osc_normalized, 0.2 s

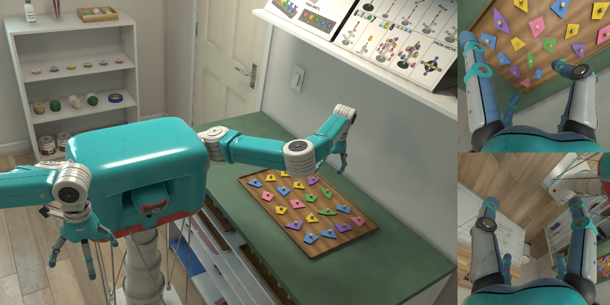R 341 -245 322, 0 0 -100, 0 100 0, 126, tips 0 -73 123, 72 0 123, 0 72 123, -72 0 123. L 213 668 236, -1 1 -100, -98 -17 1, 75, tips 0 44 123, 93 0 111, 0 -44 123, -93 0 111. Base. Camera 1044 -319 1094, -69 44 -57, 49 87 9

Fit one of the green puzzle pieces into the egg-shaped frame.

[0.000, 0.000, 0.000, 0.000, 0.000, 0.000, -1.00, 0.000, 0.000, 0.000, 0.000, 0.000, 0.000, 0.000, 0.000, 0.000, 0.000, 0.000, 0.000, 0.009, 0.007, -0.001, 0.000, 0.001, -0.028, -0.16, 0.000, -0.026, 0.000, 0.000, 0.000, 0.000, 0.000, 0.029, 0.000, 0.000, 0.000, 0.000, 0.000, 0.000, 0.000]
